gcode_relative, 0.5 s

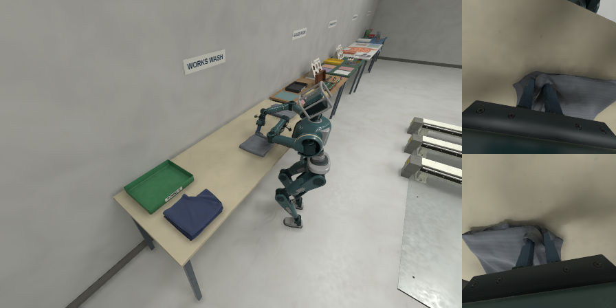R 496 -262 48, 16 30 -94, -31 -89 -34, 20. L 297 -183 55, 21 12 -97, 30 94 18, 20. Base. Camera 216 1428 1110, 25 -74 -62, -95 -31 -2

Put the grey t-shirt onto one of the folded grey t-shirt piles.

T1 G91 G1 X-2.9 Y-8.9 Z31.8 A0.3 B0.2 C0.0 S20.5
